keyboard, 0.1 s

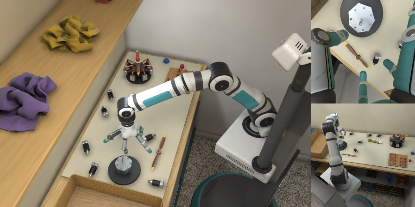R -125 1268 903, 1 100 1, 27 -1 96, 97, tips 0 -57 147, 111 -36 131, 33 46 147, -33 46 147, -111 -36 131. Base. Camera 1487, 0 74 67, 100 0 0

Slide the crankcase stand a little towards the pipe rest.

> a12 f13 s11 e4
